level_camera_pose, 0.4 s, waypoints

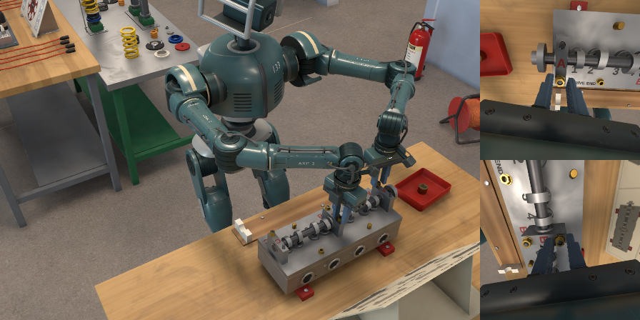R 261 982 926, 0 100 0, 63 0 -78, 22. L 396 981 1067, 1 100 0, -94 1 -34, 22. Base. Camera 1162, -1 64 77, 100 2 0
R565745482500600500563500422022 L599745517501600500406501466022 B500500500

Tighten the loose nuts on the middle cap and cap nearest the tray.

R565746482500600500600500498022 L599745517500600500466500406022
